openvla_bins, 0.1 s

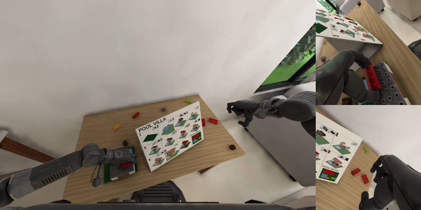R 369 64 511, -1 68 73, -26 -71 65, 32, tips 15 14 108, 15 80 110, 6 43 74, -10 40 66, -21 39 59. L -175 327 594, 0 68 73, -95 23 -21, 61, tips 15 -8 124, 24 -84 125, 6 -84 125, -10 -43 56, -22 -42 51. Base. Head 0 47. Camera 728, 0 -68 -73

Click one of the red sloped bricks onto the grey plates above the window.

128 128 128 128 128 128 86 128 128 128 128 128 128 128 128 128 128 128 128 128 128 128 128 128 128 128 128 128 171 128 130 128 128 127 128 128 127 128 128 128 128 128 128 128 128 128 128 128 128
